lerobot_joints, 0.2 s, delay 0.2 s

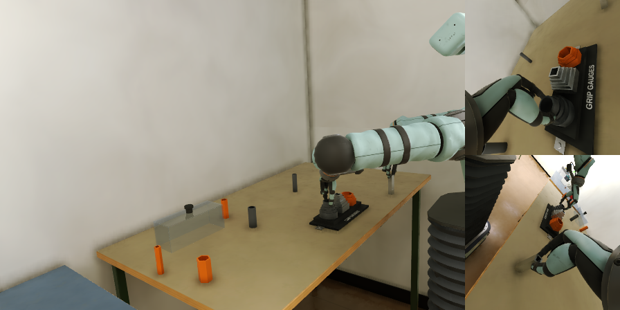R joints 34 81 -29 122 119 -66 -20, 413 -242 81, 0 0 -100, 23 97 0, 6, tips 13 26 105, 13 52 106, 5 36 63. L joints 77 70 -76 121 70 -54 56, 492 133 77, 1 -1 -100, -76 65 -1, 20, tips 11 -17 104, 13 -60 105, 5 -38 53. Torso joints 177. Base. Camera -72 1208 507, 66 -72 -20, -75 -66 -8
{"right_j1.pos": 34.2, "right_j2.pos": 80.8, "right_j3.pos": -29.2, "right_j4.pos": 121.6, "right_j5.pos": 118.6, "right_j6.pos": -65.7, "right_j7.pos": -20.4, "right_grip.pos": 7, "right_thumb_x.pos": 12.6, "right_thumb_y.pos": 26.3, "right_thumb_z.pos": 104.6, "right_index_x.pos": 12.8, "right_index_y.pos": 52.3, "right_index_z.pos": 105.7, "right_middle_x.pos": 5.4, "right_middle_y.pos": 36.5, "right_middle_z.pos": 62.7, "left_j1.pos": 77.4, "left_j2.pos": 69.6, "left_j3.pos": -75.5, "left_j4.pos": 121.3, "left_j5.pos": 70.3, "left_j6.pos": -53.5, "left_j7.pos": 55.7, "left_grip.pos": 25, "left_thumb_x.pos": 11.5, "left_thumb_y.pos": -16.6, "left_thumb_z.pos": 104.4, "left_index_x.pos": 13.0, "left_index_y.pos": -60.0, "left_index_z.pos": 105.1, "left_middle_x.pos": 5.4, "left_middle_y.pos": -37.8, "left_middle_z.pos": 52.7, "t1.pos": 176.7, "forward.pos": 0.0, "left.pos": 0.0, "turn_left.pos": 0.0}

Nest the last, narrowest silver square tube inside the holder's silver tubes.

{"right_j1.pos": 34.2, "right_j2.pos": 80.8, "right_j3.pos": -29.2, "right_j4.pos": 121.6, "right_j5.pos": 118.6, "right_j6.pos": -65.7, "right_j7.pos": -20.4, "right_grip.pos": 0, "right_thumb_x.pos": 13.7, "right_thumb_y.pos": 35.4, "right_thumb_z.pos": 102.4, "right_index_x.pos": 13.9, "right_index_y.pos": 43.5, "right_index_z.pos": 103.4, "right_middle_x.pos": 5.4, "right_middle_y.pos": 36.6, "right_middle_z.pos": 58.7, "left_j1.pos": 76.5, "left_j2.pos": 69.2, "left_j3.pos": -75.6, "left_j4.pos": 121.0, "left_j5.pos": 69.1, "left_j6.pos": -53.1, "left_j7.pos": 55.8, "left_grip.pos": 6, "left_thumb_x.pos": 12.6, "left_thumb_y.pos": -25.2, "left_thumb_z.pos": 103.1, "left_index_x.pos": 14.0, "left_index_y.pos": -52.0, "left_index_z.pos": 104.1, "left_middle_x.pos": 5.4, "left_middle_y.pos": -37.9, "left_middle_z.pos": 52.6, "t1.pos": 176.7, "forward.pos": 0.0, "left.pos": 0.0, "turn_left.pos": 0.0}
